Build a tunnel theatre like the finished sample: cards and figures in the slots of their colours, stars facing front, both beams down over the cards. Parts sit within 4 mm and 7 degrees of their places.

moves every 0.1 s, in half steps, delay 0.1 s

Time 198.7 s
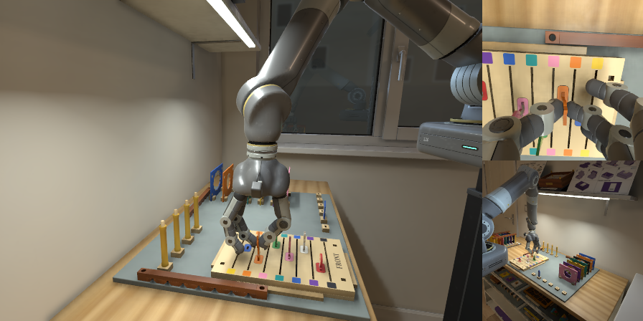C512 R512572377499600500402499520000t500490675i530537678m500512676r470537678e566429414

R500512500
hold
hold
Rt500487501m500506499
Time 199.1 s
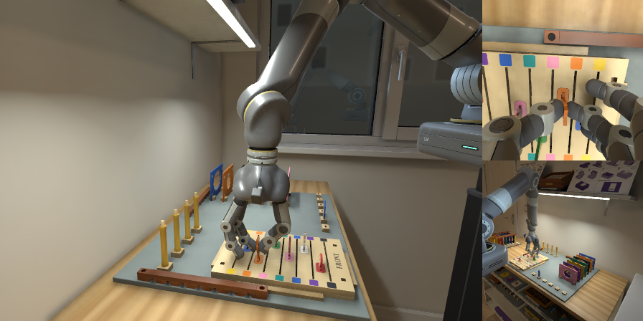C512 R512574377499600500402499520000t500491675i530537678m500512676r470537678e566430413

Rt500489500
R500500500t500490499m500506499
Rt500491500m500507501
Rt500496501m500503502
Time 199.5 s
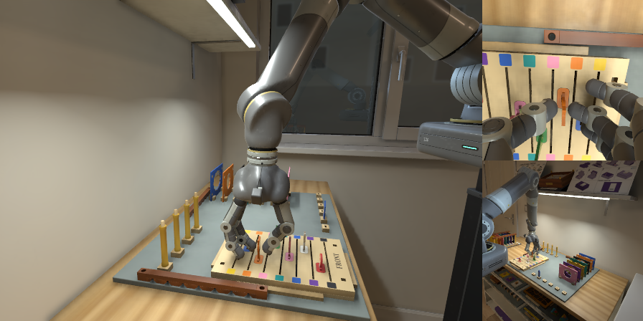C512 R512574377499600500402499520018t500478675i530537678m500519675r470537678e566430413

Rt500499502m500500503
hold
hold
Rt500501500
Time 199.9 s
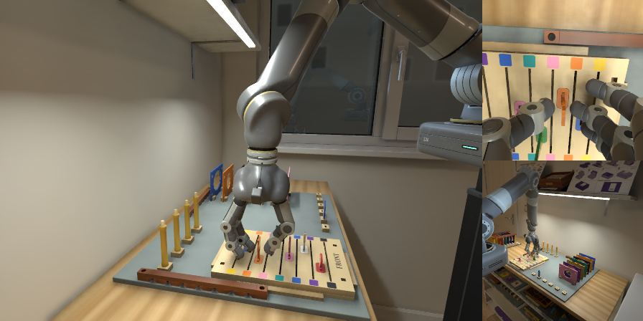C512 R512574377499600500402499520017t500478676i530537678m500519678r470537678e566430413

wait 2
R500478500
R500458500
R502450500
R505456505
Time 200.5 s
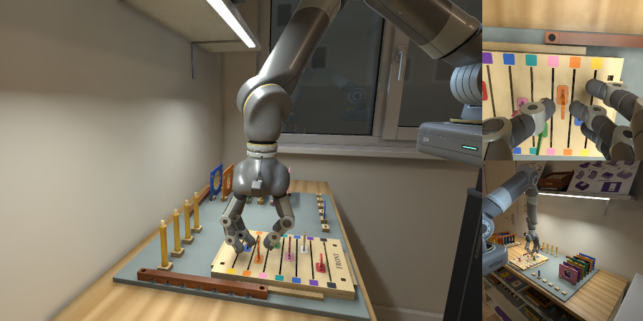C512 R512568377499600500402499520017t500479676i530537678m500518678r470537678e569425414

R510470514
R520484525
R538494542
R554498559
